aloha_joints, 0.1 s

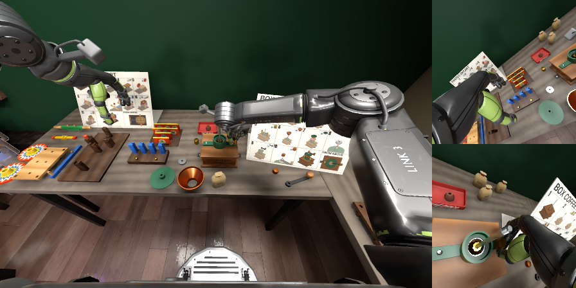R joints 100 15 -111 90 -115 85 -66, 553 -73 113, 0 -1 -100, 82 -57 1, 22, tips 13 26 124, 23 65 125, 5 63 125, -10 40 62, -21 40 55. L joints 123 67 -95 114 85 -82 47, 458 289 323, 0 0 -100, -100 2 0, 75, tips 15 -2 125, 24 -92 125, 7 -92 126, -10 -40 66, -21 -39 60. Torso joints 370. Base. Head 0 47. Camera 103 3 559, 69 0 -73, 0 -100 0
[2.153, 1.172, -1.666, 1.997, 1.486, -1.433, 0.818, 0.78, 0.015, -0.002, 0.125, 0.024, -0.092, 0.125, 0.007, -0.092, 0.126, -0.010, -0.040, 0.066, -0.021, -0.039, 0.060, 1.752, 0.266, -1.943, 1.574, -2.016, 1.483, -1.160, 0.23, 0.013, 0.026, 0.124, 0.023, 0.065, 0.125, 0.005, 0.063, 0.125, -0.010, 0.040, 0.062, -0.021, 0.040, 0.055, 0.370, 0.000, 0.000, 0.000, 0.004, 0.813]

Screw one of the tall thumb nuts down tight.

[2.153, 1.173, -1.666, 1.997, 1.486, -1.433, 0.817, 0.78, 0.015, -0.002, 0.125, 0.024, -0.092, 0.125, 0.007, -0.092, 0.126, -0.010, -0.040, 0.065, -0.021, -0.039, 0.060, 1.774, 0.420, -1.963, 1.708, -2.110, 1.180, -1.554, 0.26, 0.013, 0.026, 0.124, 0.023, 0.066, 0.125, 0.005, 0.064, 0.125, -0.010, 0.040, 0.061, -0.021, 0.040, 0.055, 0.370, 0.000, 0.000, 0.000, 0.004, 0.813]
